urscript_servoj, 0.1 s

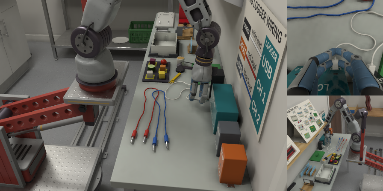R joints 12 25 125 -2 34 -101, 704 -94 51, -7 0 -100, -1 100 0, 0, tips 18 -3 146, 18 6 148, -18 13 146, -18 -14 145. Torso joints 382. Base. Camera 624 -989 644, -11 83 -55, 99 12 -2
servoj([0.2142, 0.4439, 2.1756, -0.0300, 0.5934, -1.7676])
rq_move(255)
set_thumb([0.018, -0.003, 0.146])
set_index([0.018, 0.006, 0.148])
set_middle([-0.018, 0.013, 0.146])
set_ring([-0.018, -0.014, 0.145])
set_torso([0.382])
set_base([0.000, 0.000, 0.0000])

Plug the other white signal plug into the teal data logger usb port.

servoj([0.2084, 0.4536, 2.1546, -0.0351, 0.6135, -1.7571])
set_thumb([0.018, 0.027, 0.125])
set_index([0.018, -0.039, 0.112])
set_middle([-0.018, -0.027, 0.117])
set_ring([-0.018, 0.028, 0.117])
set_base([0.000, 0.000, 0.0001])
